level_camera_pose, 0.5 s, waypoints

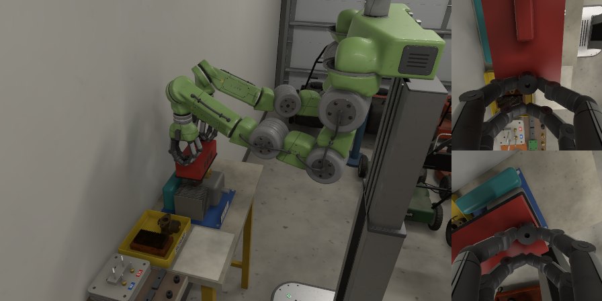R -70 640 1166, 1 100 0, 67 0 74, 19, tips 19 -16 147, 18 18 146, -18 5 142, -18 -6 142. L -134 642 1006, 1 100 0, 94 -1 -35, 18, tips 19 17 146, 18 -17 146, -18 -6 142, -18 5 142. Base. Camera 1771, 0 51 86, 100 0 0
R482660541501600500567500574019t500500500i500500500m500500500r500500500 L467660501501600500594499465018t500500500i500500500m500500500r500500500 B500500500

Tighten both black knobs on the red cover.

R478660540501600500594500465004t500519491i500474488m500487494r500513494 L463660505501600500502500400003t500482492i500526488m500511494r500487493
